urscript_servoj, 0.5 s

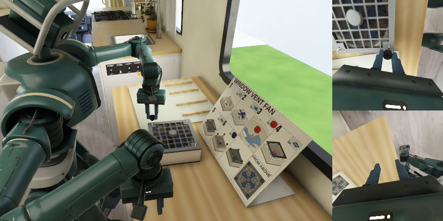R joints 81 97 -71 128 -82 97 -58, 294 -397 1028, 0 2 -100, -100 2 0, 43. L joints 88 30 -88 118 89 -91 162, 357 67 977, 0 -1 -100, -96 28 0, 24. Torso joints 410. Base. Camera 281 -722 1543, 14 81 -56, 99 -17 0
servoj([1.4191, 1.7001, -1.2390, 2.2359, -1.4262, 1.6909, -1.0044]) # right
rq_move(156) # right
servoj([1.5404, 0.5266, -1.5404, 2.0657, 1.5555, -1.5907, 2.8278]) # left
rq_move(200) # left
set_torso([0.410])
set_base([0.000, 0.000, 0.0000])

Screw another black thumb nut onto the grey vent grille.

servoj([1.5255, 0.5007, -1.5523, 2.0627, 1.5351, -1.5808, 2.8508]) # left
rq_move(223) # left
